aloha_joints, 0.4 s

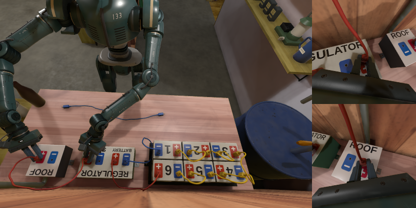R joints 75 45 -95 63 100 -29 -19, 666 -287 112, 60 32 -73, 49 -87 1, 17. L joints 65 1 -74 50 46 -45 22, 668 -57 112, 59 -34 -73, -51 -86 -1, 17. Torso joints 486. Base. Camera 769 226 836, -49 5 -87, -1 100 6
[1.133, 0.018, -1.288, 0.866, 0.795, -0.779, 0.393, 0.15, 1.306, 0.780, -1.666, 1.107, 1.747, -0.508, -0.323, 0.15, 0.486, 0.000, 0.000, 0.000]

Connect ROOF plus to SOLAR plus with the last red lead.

[1.153, 0.014, -1.275, 0.871, 0.832, -0.847, 0.372, 0.00, 1.339, 0.780, -1.677, 1.122, 1.721, -0.577, -0.280, 0.00, 0.483, 0.000, 0.000, 0.000]
